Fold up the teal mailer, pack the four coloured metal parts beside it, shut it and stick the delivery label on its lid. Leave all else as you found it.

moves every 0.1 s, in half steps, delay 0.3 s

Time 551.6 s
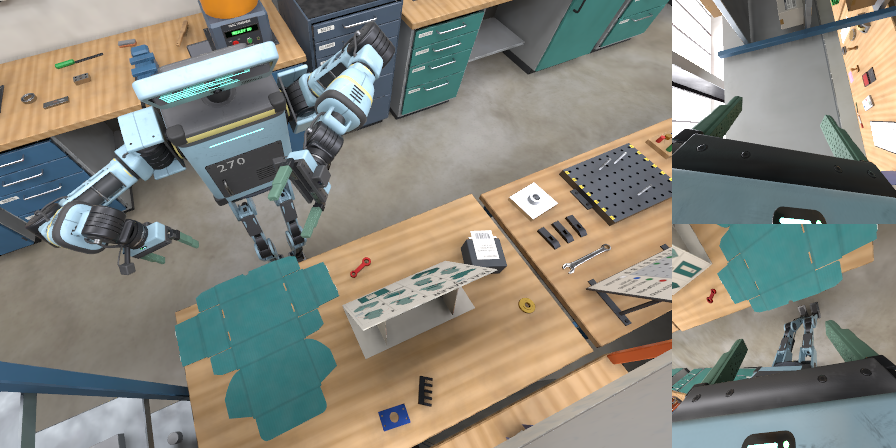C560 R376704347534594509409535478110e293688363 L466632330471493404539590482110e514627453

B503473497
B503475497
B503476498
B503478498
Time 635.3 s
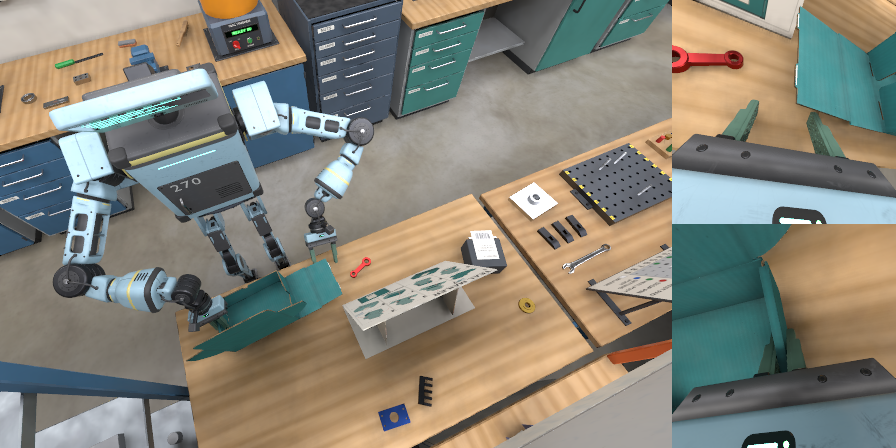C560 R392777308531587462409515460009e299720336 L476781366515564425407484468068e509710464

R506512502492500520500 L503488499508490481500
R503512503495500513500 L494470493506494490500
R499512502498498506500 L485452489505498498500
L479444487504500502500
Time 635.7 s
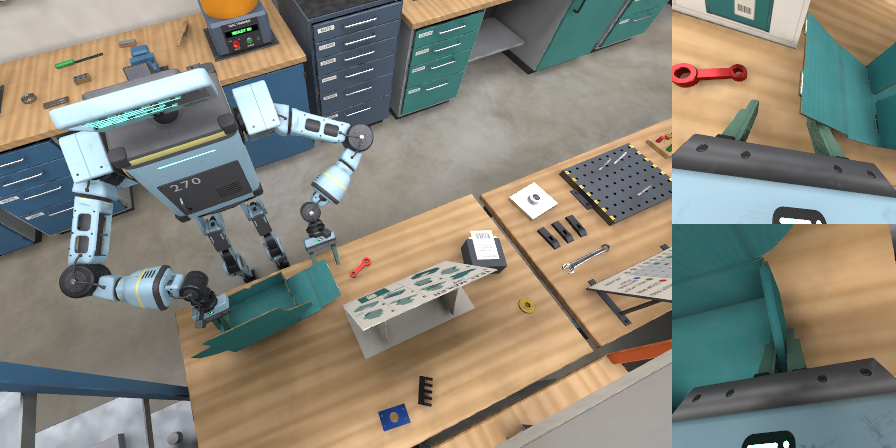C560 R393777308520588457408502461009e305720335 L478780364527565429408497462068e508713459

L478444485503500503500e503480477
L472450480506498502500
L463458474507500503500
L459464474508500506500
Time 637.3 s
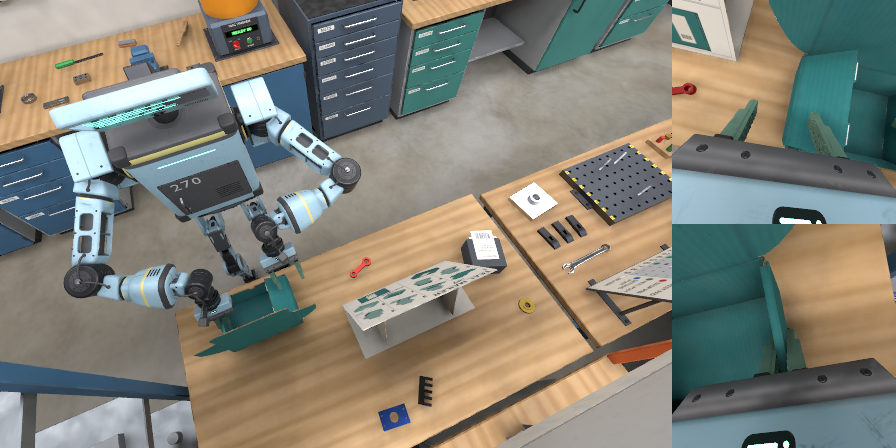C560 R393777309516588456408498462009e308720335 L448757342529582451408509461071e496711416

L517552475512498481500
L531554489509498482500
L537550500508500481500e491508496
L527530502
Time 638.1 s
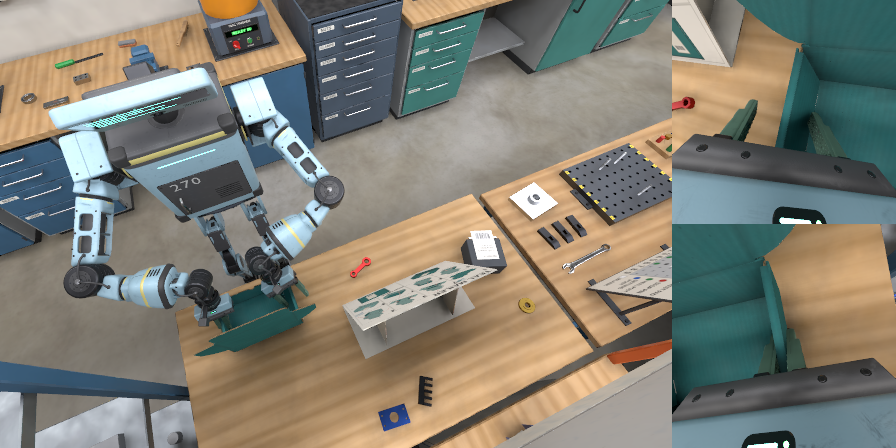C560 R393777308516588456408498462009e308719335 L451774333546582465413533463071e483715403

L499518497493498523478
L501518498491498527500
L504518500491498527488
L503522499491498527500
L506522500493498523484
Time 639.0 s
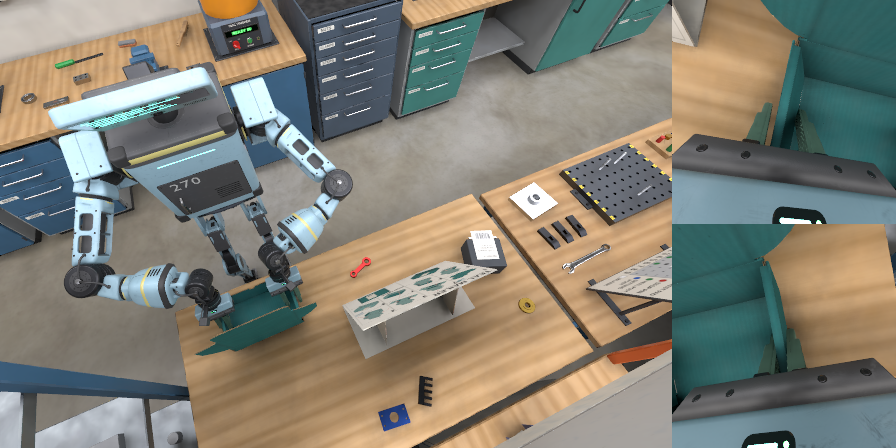C560 R393777309517588456408499461009e308720335 L448778332519588456408501461026e489719413

L508506501
hold
hold
L504506500
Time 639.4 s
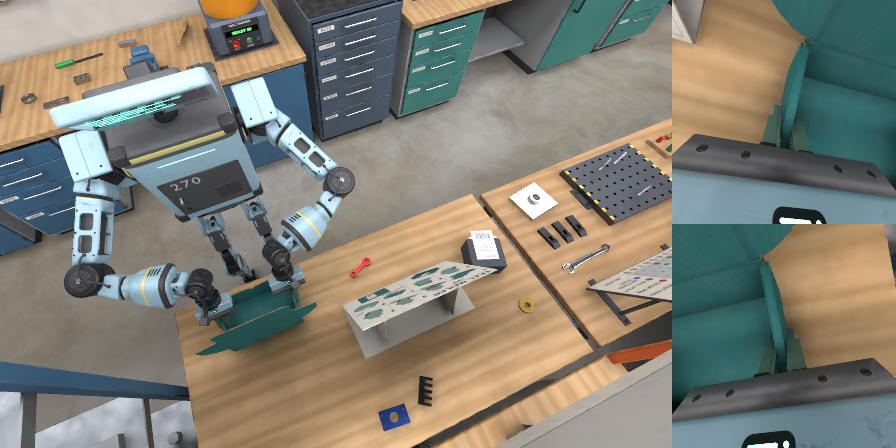C560 R393777309517588456408499461009e308720335 L449778332517588456408498461009e491719414

L504518500504498495500
L506532500505498493497
L506538500505498493505e490508492
L507542503506496492504
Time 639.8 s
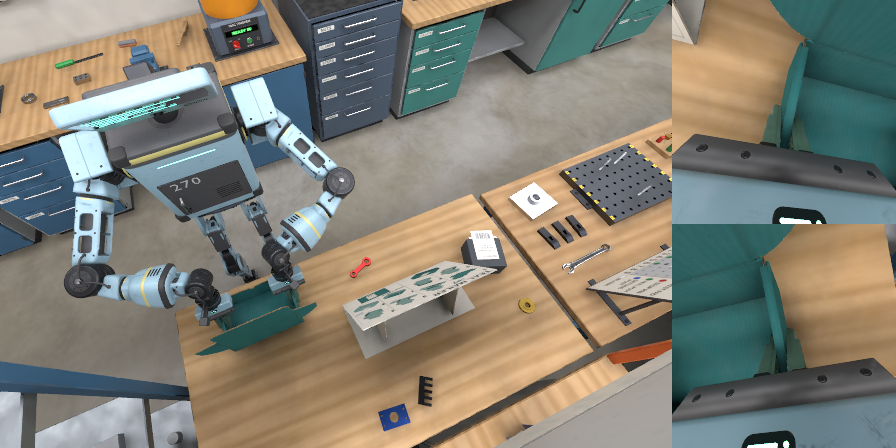C560 R393777309517588456408499461009e308720335 L449778332518588456408499461009e491719414

L507548503507496488500
L508546506
L508542506509496489500
L508542506509496489510
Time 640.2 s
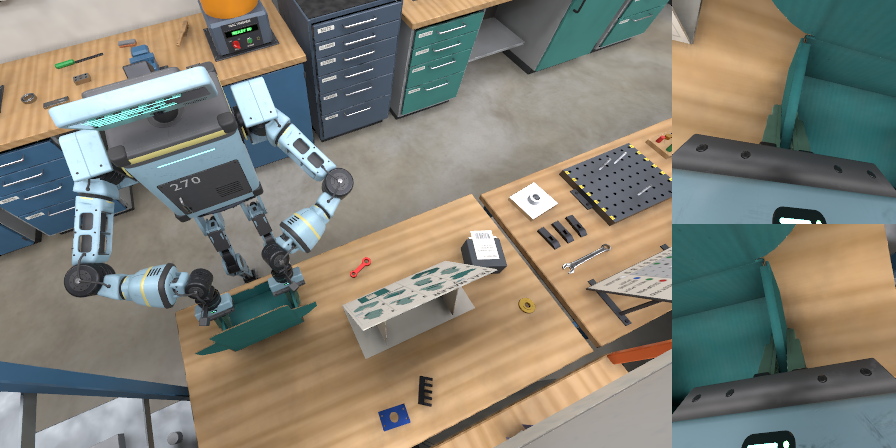C560 R393777309517588456408499461009e308720335 L449780332519588456408501462010e490719413

L507546505505496493503
L504546502501496498500
L504546502
L506544500498496495500
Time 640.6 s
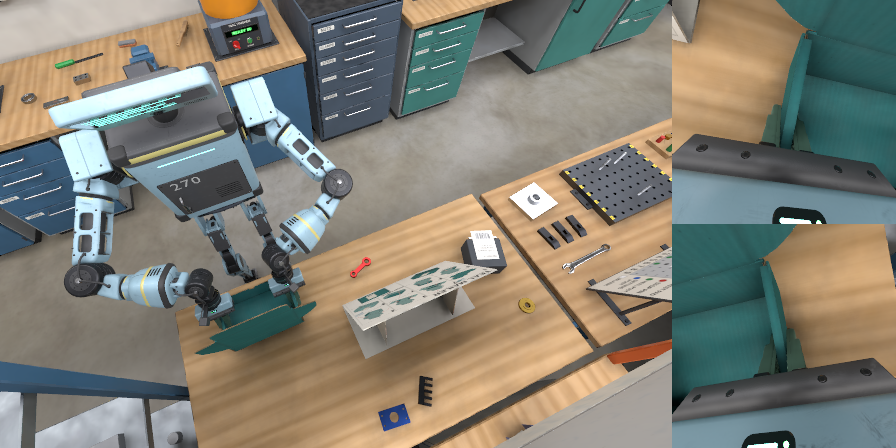C560 R393777309517588456408499461009e308720335 L450782332520588458408503462017e489720413

hold
hold
L505524498493496495500
L505506498491496496500
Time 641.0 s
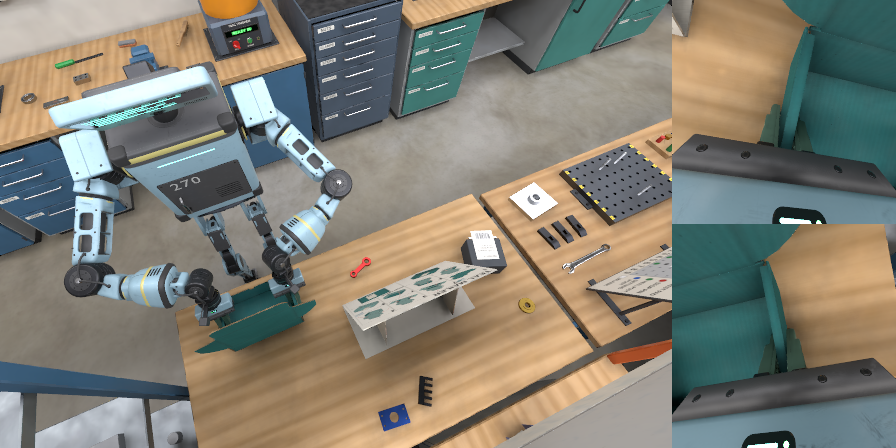C560 R393777309517588456408499461009e308720335 L449782333518590460408502462013e489720413

L504490495490498498500
R494512500499500502500 L505476493490500498500
R489512511499512502500 L505476478492514499500
R484512524500528504500 L506490464496528500500e505478498
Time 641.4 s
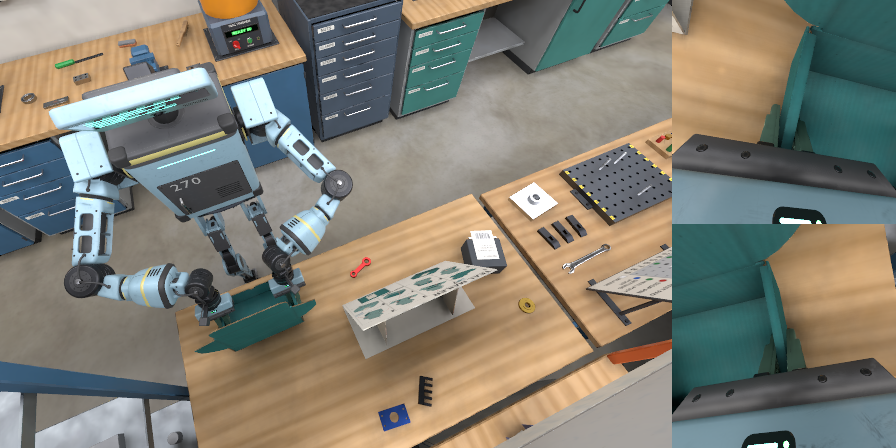C560 R393777309517588456408499461009e308720335 L449782333518590461408501461013e489720413

R485512531500534504500 L508500460498534499500e503480493
R488512534501534503500e523514507 L506502459498534499500e499484491
R487512536501536503500 L501504460500536500500
R490512535501536503500 L498502458500536500500
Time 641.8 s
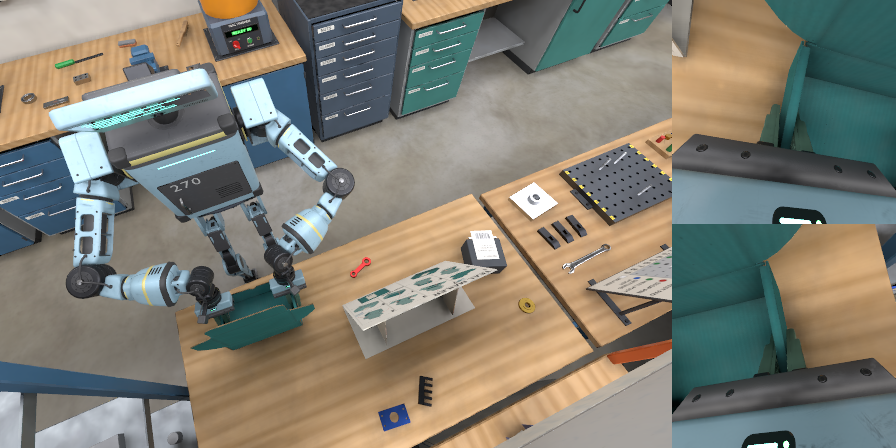C560 R392777311512588454404498471009e309721336 L450778328513589455404500471013e491717413

R494512534501536503500 L495504459500536500500
R495512533501534503510 L496502462500534500507
R497512523501520503504 L499502476500520500500
R499508508502508501512 L499502493499506502512
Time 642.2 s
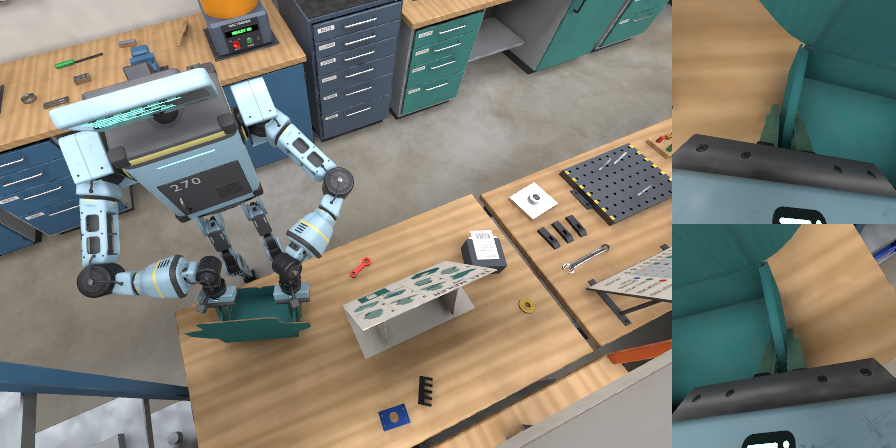C560 R390777318500588452400498497009e314724338 L450778320501588453400500498013e490714410

R499500502 L497500501
R497496501502500501507 L499496502500500500504
R497476507 L497476507
R495452513500500500505e498480488 L494454515500500500505
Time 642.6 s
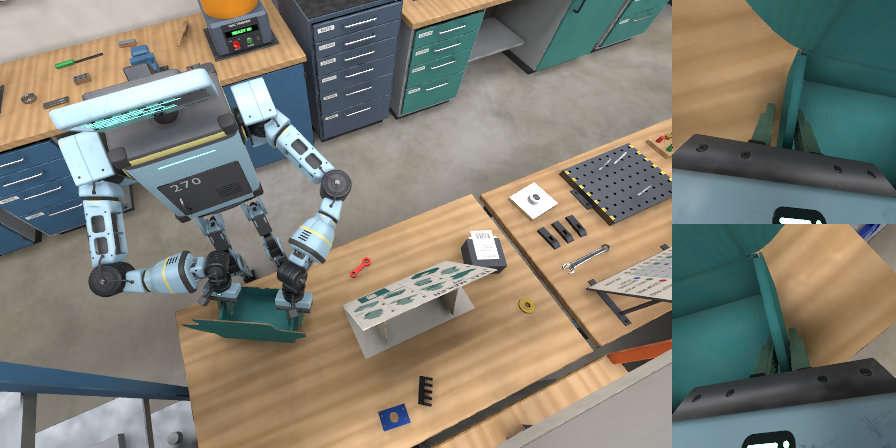C560 R390779323492588453401498514022e318728339 L450778314494588454401500514026e488713407

R488438525e497476486 L488440525
R484434534499500502505e498466484 L484436534502500501505
R482432538e503450477 L482432538
R483434536e504440476 L483436536
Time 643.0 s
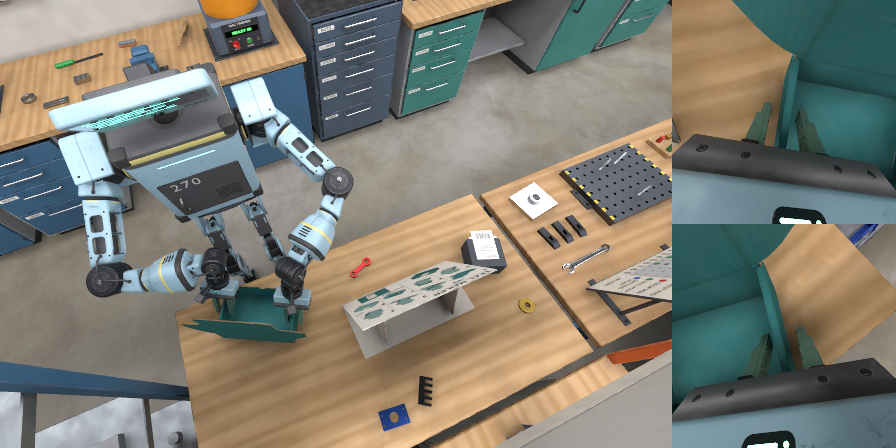C560 R389772324492588454401498514034e318725338 L449772316494588453401500514035e490711409

R488466523e502464486 L488468523
R497490507502500501500 L497490507
hold
hold
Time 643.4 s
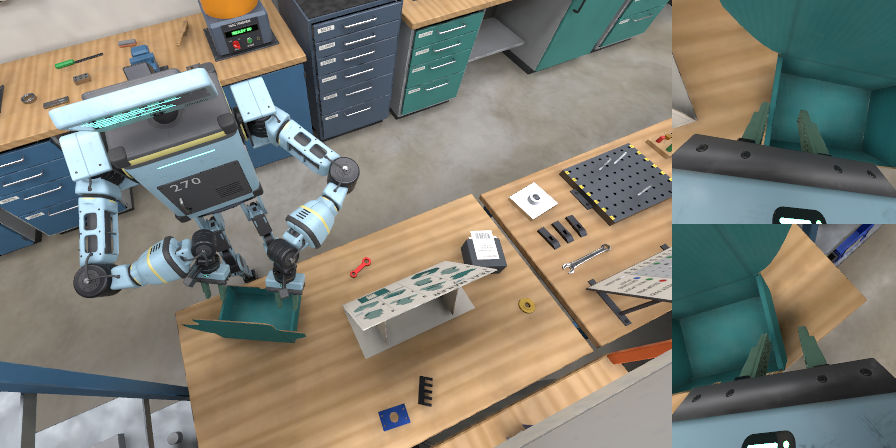C560 R385757332492588453401498514039e318715334 L446757324494588453401500514040e495704412

R500500500
hold
R500500500
R502498501
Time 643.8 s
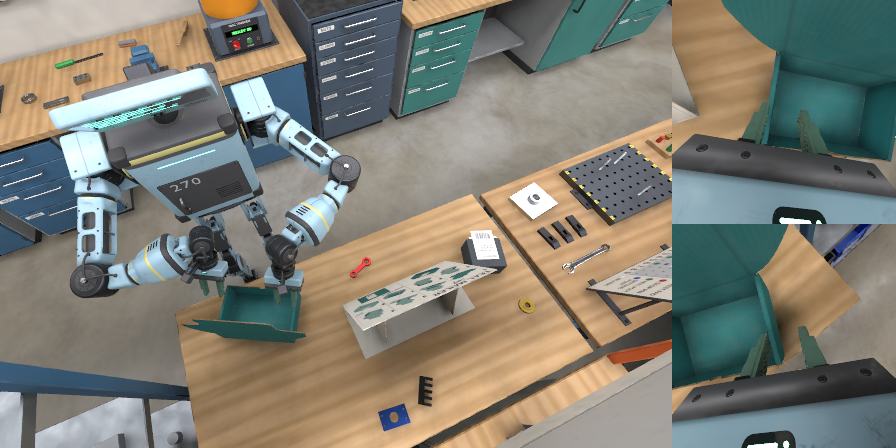C560 R385756333491588454401498514039e318714333 L445756325494588454401500514040e495704412

hold
hold
hold
L518488535503494499500
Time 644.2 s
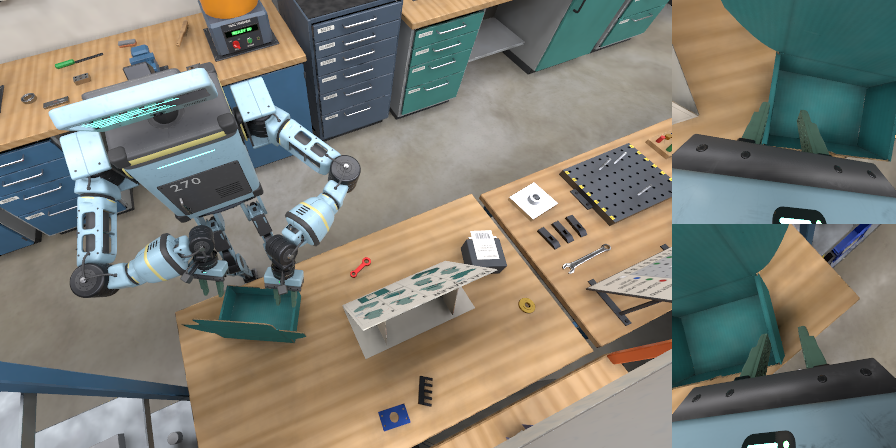C560 R385755333491588454401498514039e318713333 L445756325494588454401500514040e495704412

L538478570508488497500
L546472582510484496500e538472555
L545474585510484496500e536470556
L545474585510486496500
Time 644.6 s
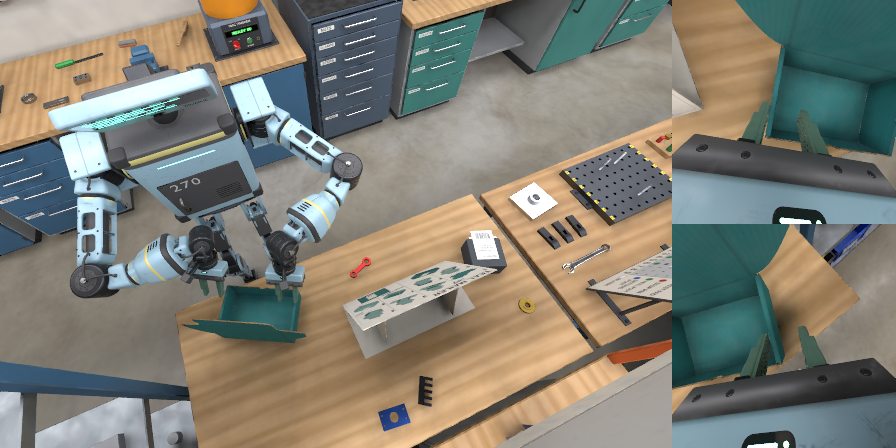C560 R385755333491588454401498514039e318714333 L448754330496589455401501511040e497703415

L546476584512486496500
L546472584512484496500
L545472585510484496500
L545472585510484496500
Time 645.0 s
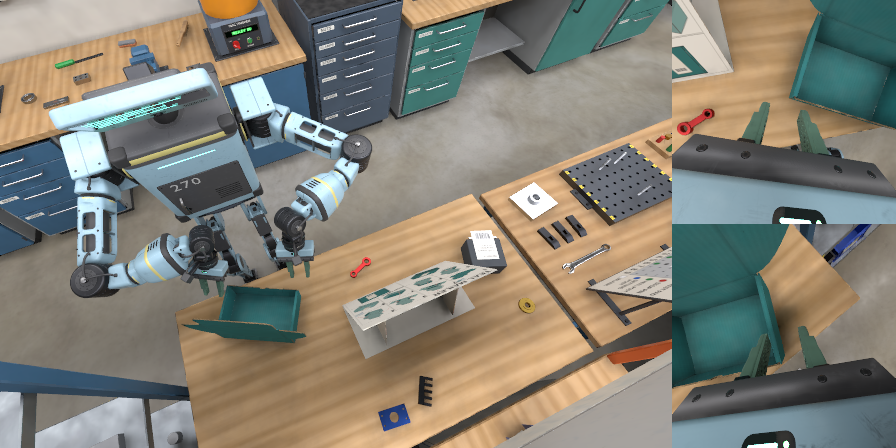C560 R385756333491588454401498514039e318714333 L458748348504592461400504500040e505697427

L542476578510486497500
L526486547507492499500
hold
L500500500
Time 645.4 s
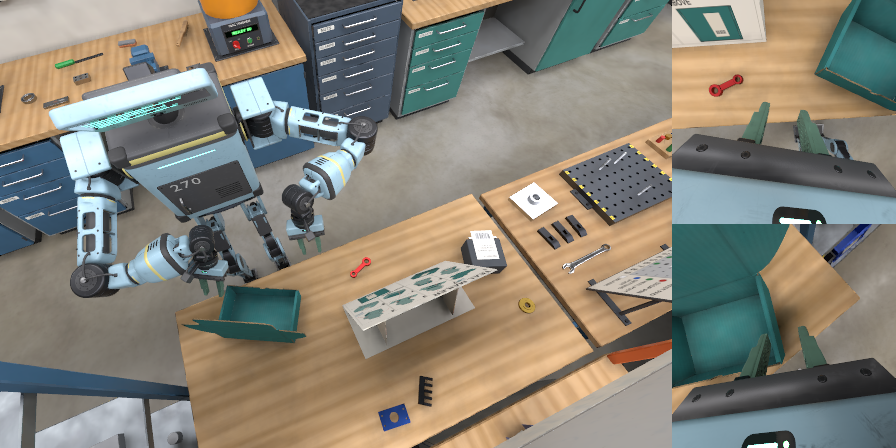C560 R385755333491588454401498514039e318714333 L468742367511594469401507488040e510693442

hold
hold
hold
L500498500
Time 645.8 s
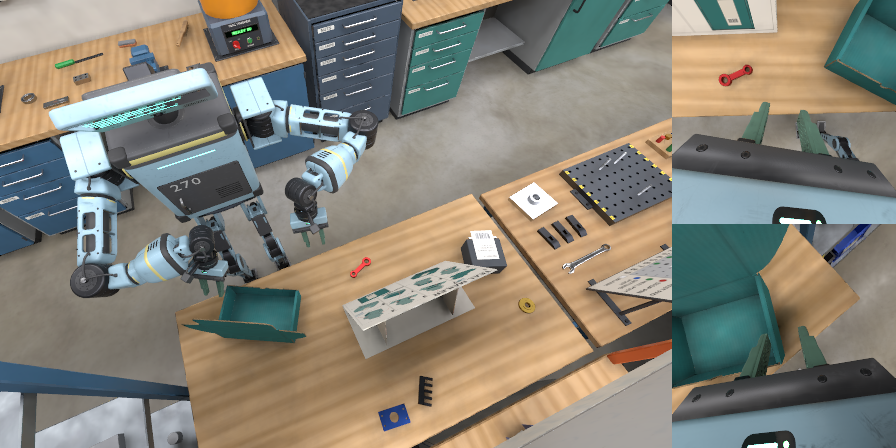C560 R385756333491588454401498514039e318714333 L470741370512595471401508486040e511692448

hold
hold
hold
hold
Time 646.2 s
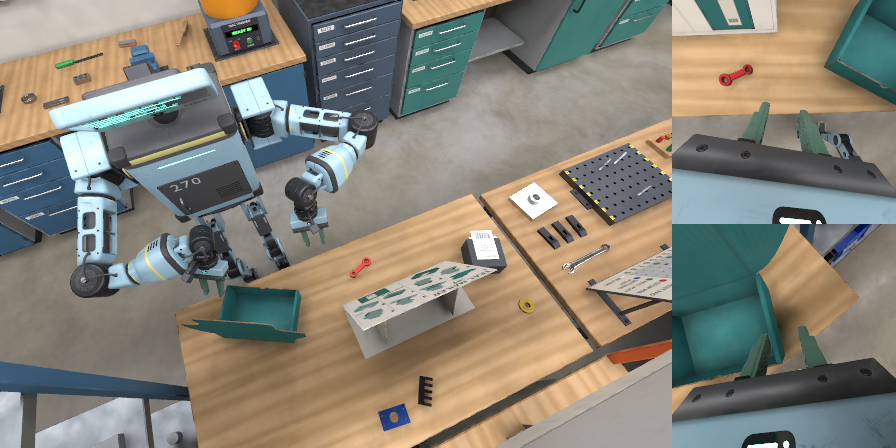C560 R385755333491588454401498514039e318714333 L470740371512595471401508486040e511692448

B500503497
B500506494
B500509492
L504500501 B500512489
L502500501 B500515486
B500517484
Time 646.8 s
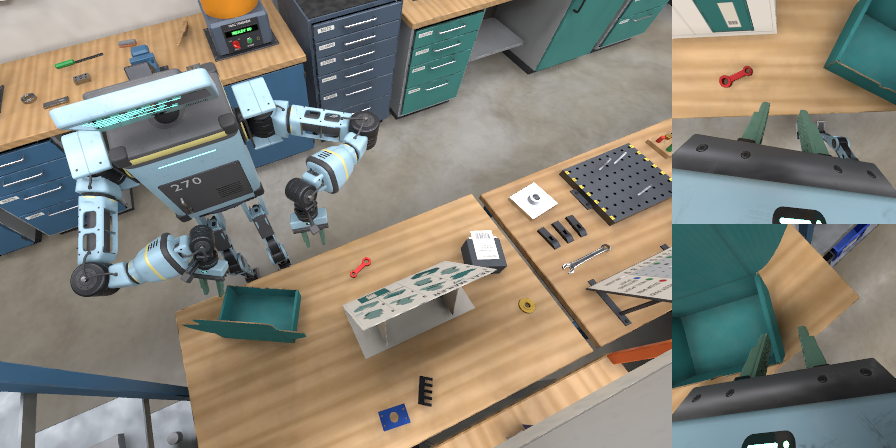C560 R385756334491588454401498515039e318714334 L471740370511595471401508488040e513691447

B499519481
B499522479
B500525477
B500527474
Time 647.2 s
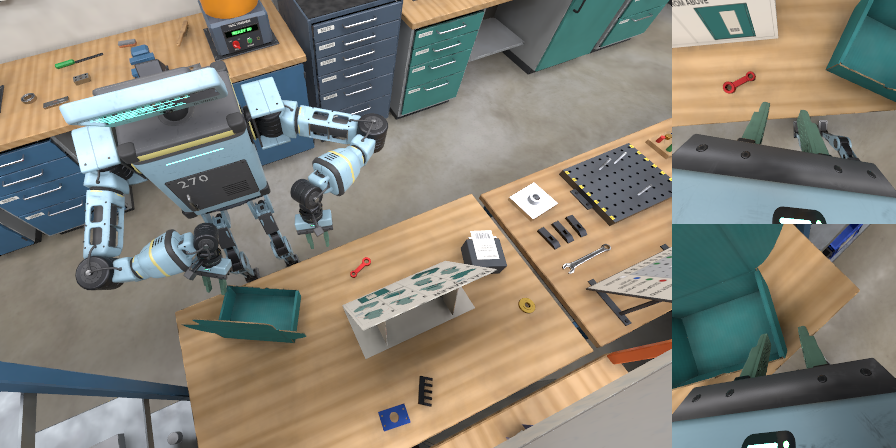C560 R387755336489588454402498519039e320714338 L474740368510595471401508492040e519691443

B500529472
B500531470
B500533469
B500534468
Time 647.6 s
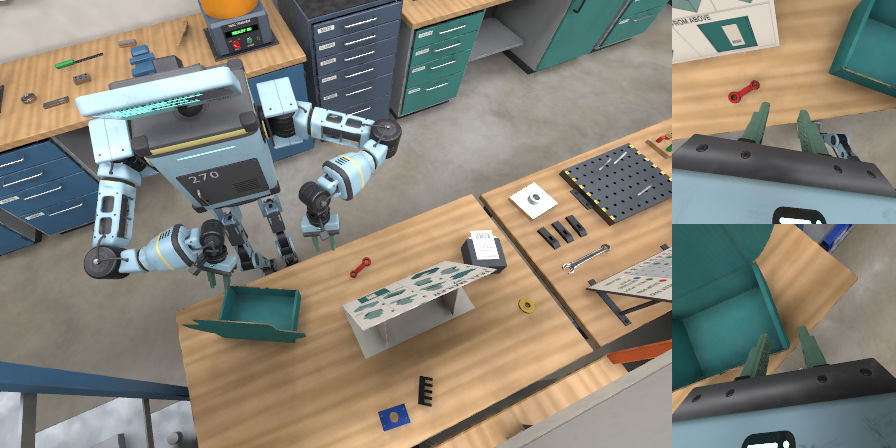C560 R390756339485588455404498527039e323714346 L479740365508595470400508499040e528691437

B500536466
B501537465
B501537464
B500538464
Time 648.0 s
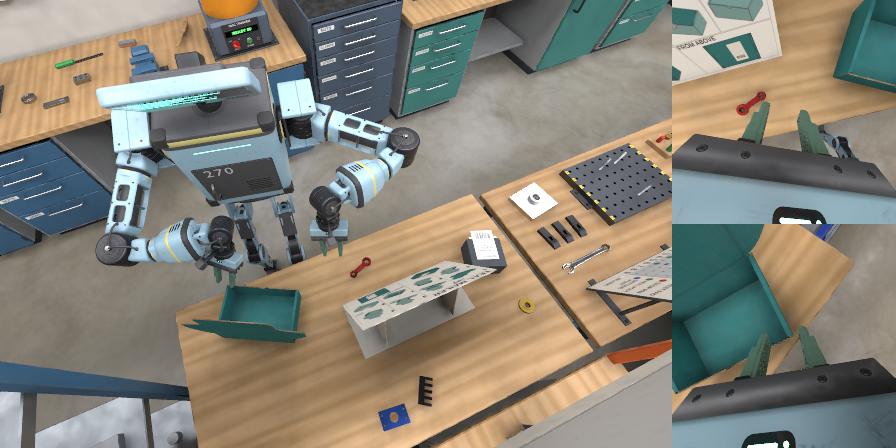C560 R394755343481588457407498536039e328714356 L485740360505595470401508509040e541691427

B500538463
B500539463
B500539463
B500539463
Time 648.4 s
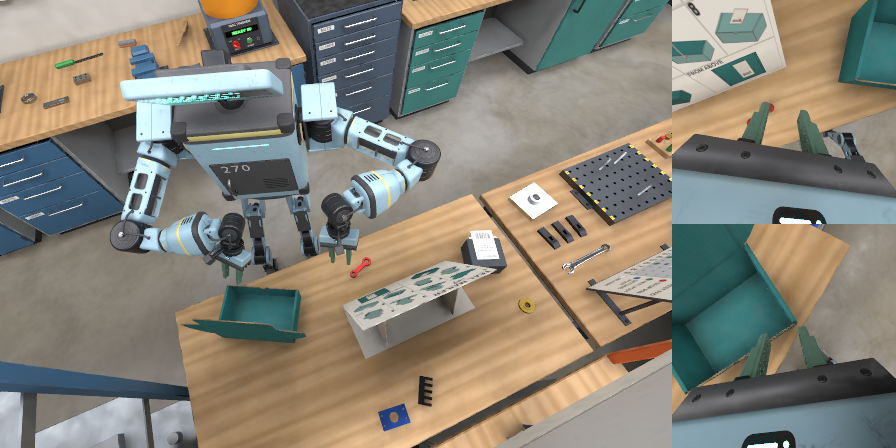C560 R399756346476588459411498546039e334714367 L491740353501595469402508520040e554691414

B501538463
B501537464
B500537465
B500536466
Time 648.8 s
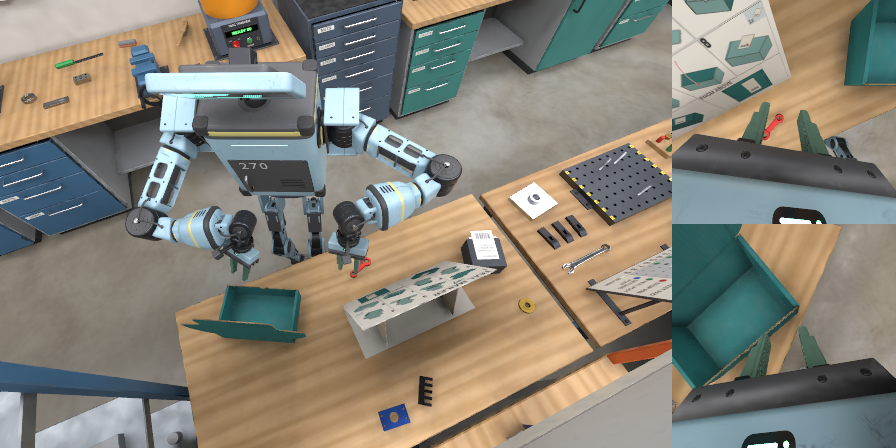C560 R404755350472588462417498556039e343714378 L497740346498595469405508531040e566691399

B500534468
B500533469
B500531470
B500529472
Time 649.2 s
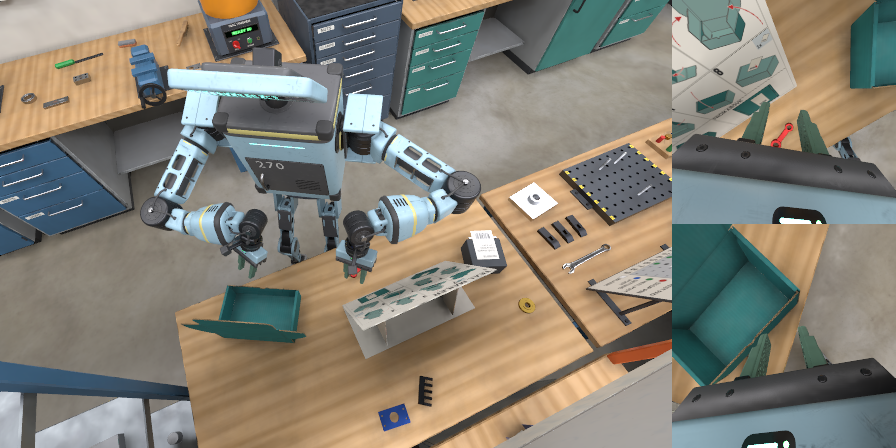C560 R409755352468588465424498565039e351714387 L501740339494595470409508541040e576691383

B500527474
B500524477
B500522479
B500520481
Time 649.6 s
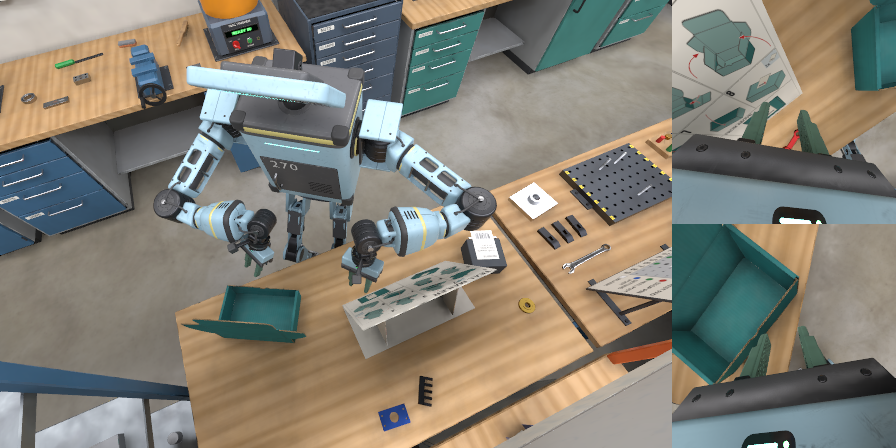C560 R414755354465588468430498571039e360714394 L504740332492595470413508549040e583691370

B500517483
B499515486
B499512489
B500509492
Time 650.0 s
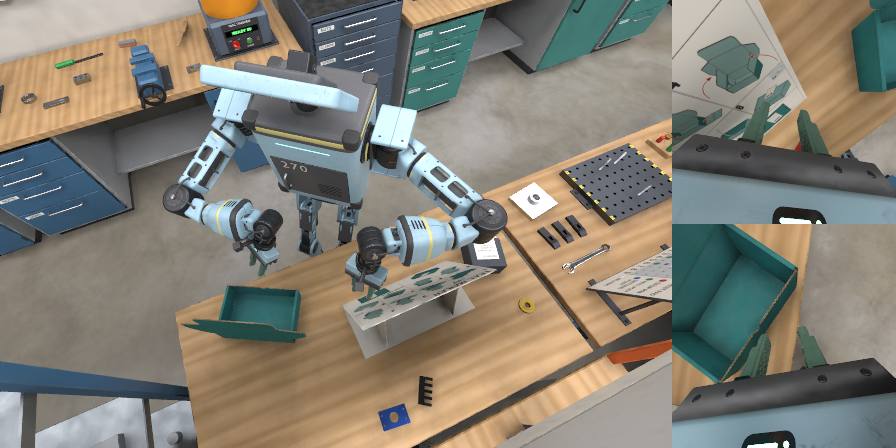C560 R417755355463588471434498575039e366714398 L506740327490595471417508555040e587691359

B500506494
hold
hold
hold
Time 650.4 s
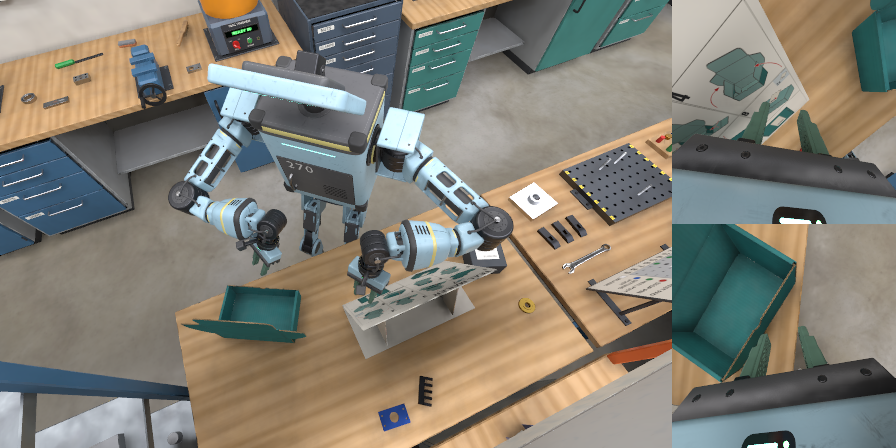C560 R419755355462588472437497577039e370714401 L507740325489595471418508557040e589691354

hold
hold
L502494499500498500503
L513456499501492502500
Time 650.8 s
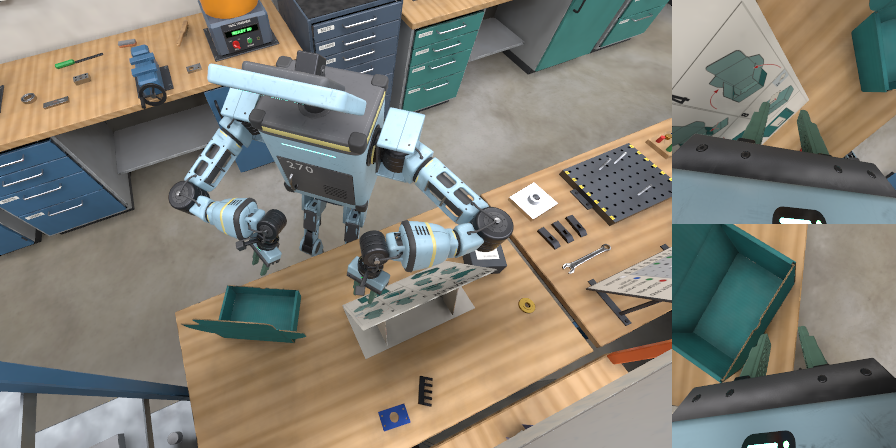C560 R419755356462588472437498578039e370714401 L507740325489595471419508557040e589691353

L523416498501484504500
L529398498503480503500
L529400498503478503505
L528398496504478505500
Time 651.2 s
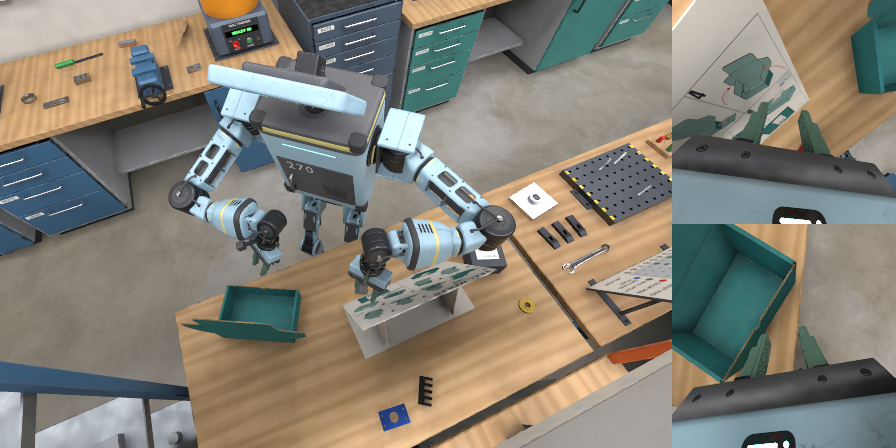C560 R419756355462588472437497578039e370714401 L509734325489595471416507554043e590690353

L529402498504480505500
L541418502503480503500e515468516
L555440505503480501505
L576462508504480500500
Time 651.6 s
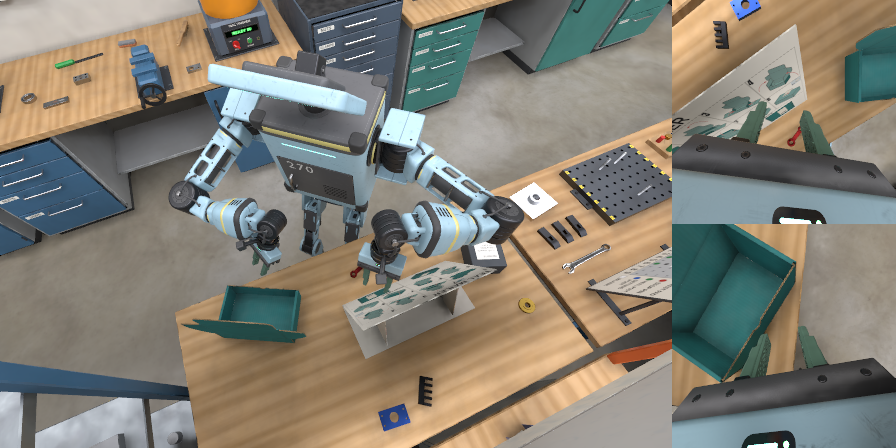C560 R419756355462588472437497578039e370714401 L515711324491595472408503540048e593683355

L590484513506482500500
L598498516506484500500
L601506517507484502504
L605508518507484502500
